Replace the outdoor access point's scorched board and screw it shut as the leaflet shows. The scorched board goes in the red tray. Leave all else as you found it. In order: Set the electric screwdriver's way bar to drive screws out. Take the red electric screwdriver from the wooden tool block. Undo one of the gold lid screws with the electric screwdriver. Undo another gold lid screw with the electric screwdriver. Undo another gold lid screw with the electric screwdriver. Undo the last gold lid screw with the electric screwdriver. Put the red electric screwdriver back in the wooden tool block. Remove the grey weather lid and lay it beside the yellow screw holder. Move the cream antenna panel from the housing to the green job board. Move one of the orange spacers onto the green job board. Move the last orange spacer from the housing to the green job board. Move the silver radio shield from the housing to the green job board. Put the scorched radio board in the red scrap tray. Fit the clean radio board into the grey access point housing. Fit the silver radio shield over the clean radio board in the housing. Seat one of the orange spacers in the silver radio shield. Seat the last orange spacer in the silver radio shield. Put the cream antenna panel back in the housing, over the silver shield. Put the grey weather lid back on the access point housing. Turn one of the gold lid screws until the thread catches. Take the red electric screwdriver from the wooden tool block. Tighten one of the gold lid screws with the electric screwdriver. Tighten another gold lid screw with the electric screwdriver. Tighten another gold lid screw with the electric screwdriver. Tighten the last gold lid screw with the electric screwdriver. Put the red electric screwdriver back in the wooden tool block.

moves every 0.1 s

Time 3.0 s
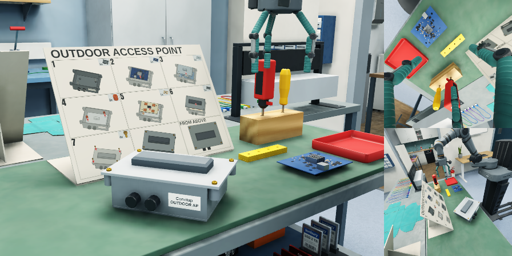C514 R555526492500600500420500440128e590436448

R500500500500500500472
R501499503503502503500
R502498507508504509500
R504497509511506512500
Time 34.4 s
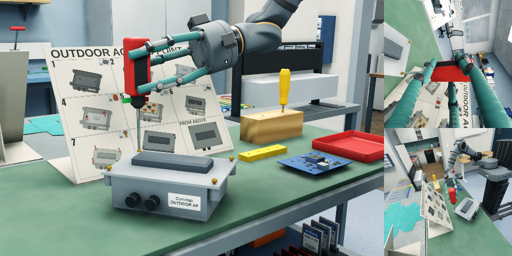C514 R478521441413524457504416446060e576460452

R499509501
hold
hold
R499509500
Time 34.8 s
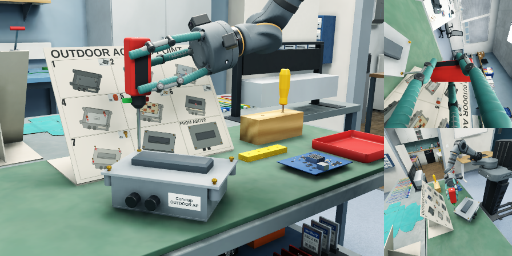C514 R479521441413523457504416446060e576460452

hold
hold
hold
hold
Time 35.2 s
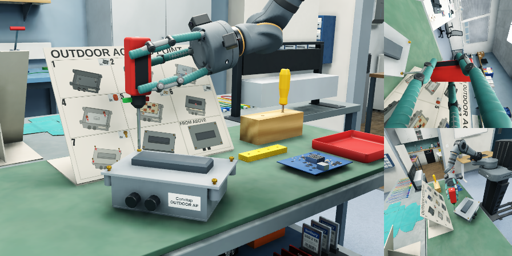C514 R479521441413523457504416446060e576460452

R499509501
hold
hold
hold
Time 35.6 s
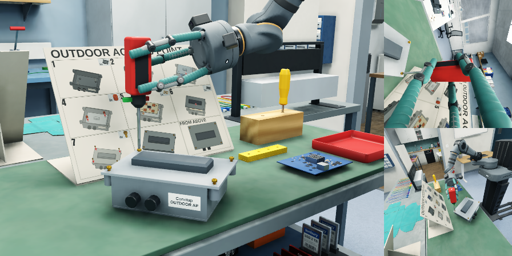C514 R479521441413523457505416446060e576460452

R498509500
hold
hold
hold
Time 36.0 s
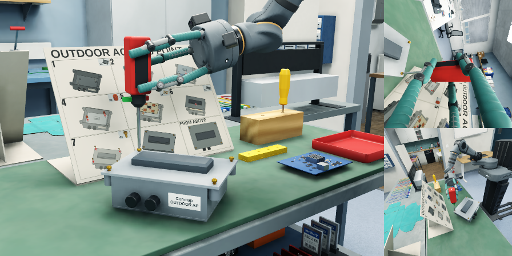C514 R479520441413523457504416446060e576459452

hold
hold
hold
R499510501
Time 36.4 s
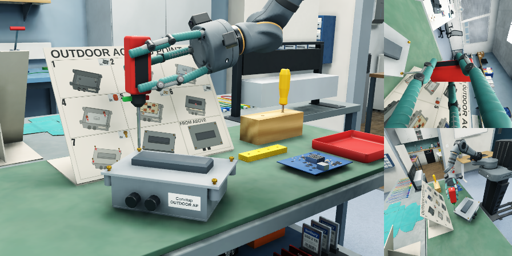C514 R479520441413523457505416446060e576459452

hold
hold
R498510500
hold
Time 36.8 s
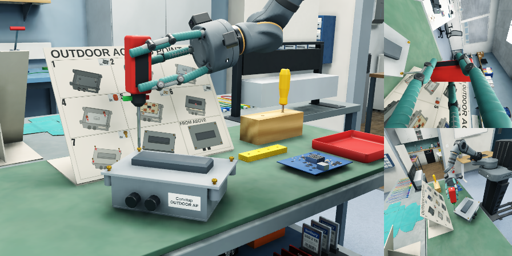C514 R479520441413523457505416446060e576459452

hold
R499510501
hold
hold
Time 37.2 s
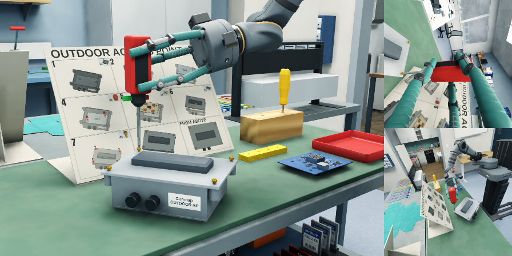C514 R479520441413523457505416446060e576459452

hold
hold
hold
hold
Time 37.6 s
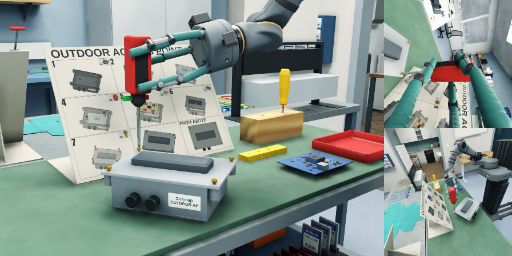C514 R479520441413523456505416446060e576459452

hold
hold
hold
hold
